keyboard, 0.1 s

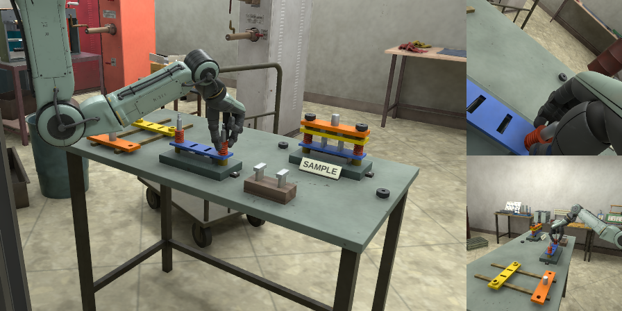R -14 414 1174, 2 100 1, 55 -2 83, 20, tips 19 35 149, 30 74 149, 8 74 149, -13 52 67. Base. Camera 507, 1 36 93, 100 -4 0

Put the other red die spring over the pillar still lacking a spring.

> x15 thumb 0 -3 1 index 1 1 1 middle 0 2 1
